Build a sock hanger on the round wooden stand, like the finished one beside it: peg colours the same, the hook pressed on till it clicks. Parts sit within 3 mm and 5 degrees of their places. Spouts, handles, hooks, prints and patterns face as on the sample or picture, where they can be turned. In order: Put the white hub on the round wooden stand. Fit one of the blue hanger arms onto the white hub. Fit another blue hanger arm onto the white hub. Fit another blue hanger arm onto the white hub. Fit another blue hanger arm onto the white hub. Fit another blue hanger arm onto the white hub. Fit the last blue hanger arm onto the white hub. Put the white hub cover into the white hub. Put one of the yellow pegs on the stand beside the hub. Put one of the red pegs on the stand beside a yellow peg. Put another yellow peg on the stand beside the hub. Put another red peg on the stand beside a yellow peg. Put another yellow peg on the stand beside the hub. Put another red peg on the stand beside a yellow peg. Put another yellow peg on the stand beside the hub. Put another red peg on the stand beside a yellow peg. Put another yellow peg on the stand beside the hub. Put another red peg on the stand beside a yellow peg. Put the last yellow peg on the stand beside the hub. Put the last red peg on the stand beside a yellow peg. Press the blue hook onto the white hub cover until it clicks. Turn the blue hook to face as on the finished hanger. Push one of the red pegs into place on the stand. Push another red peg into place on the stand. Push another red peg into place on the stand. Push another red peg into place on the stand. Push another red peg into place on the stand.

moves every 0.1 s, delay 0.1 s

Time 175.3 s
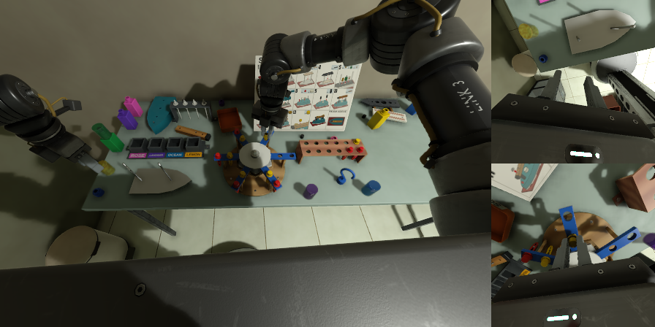C557 R519633365500600500588500452014e566535335 L393607316500600500590500457044e353522274

R500506500
hold
hold
hold
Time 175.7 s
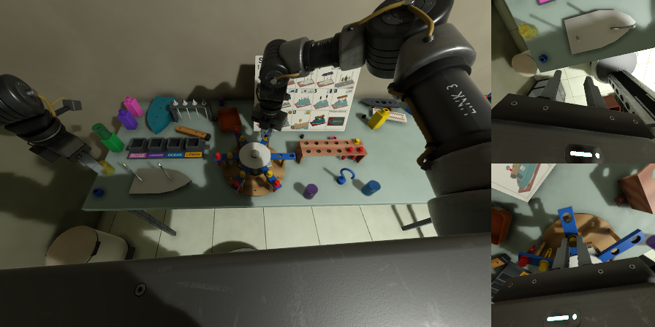C557 R519635365500600500588500452014e565536336 L393607316500600500590500457044e353522274

R500500499500500500516
hold
hold
hold
hold
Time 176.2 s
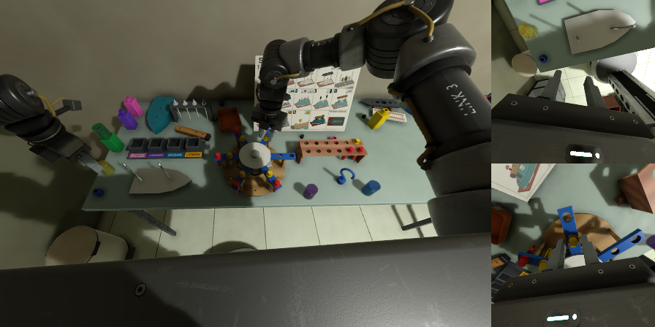C557 R519635365500600500588500452030e565536336 L393607316500600500590500457044e353522274

hold
R501491500
R504483500
R515480498
R530484496
R548492494
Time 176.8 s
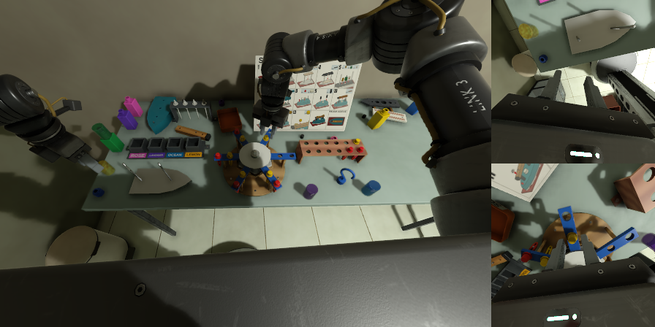C557 R523630364500600500588500452030e571532335 L393607316500600500590500457044e353522274

R561498493
R569504491e560495486
R571505490e558496483
R571505490e557498480
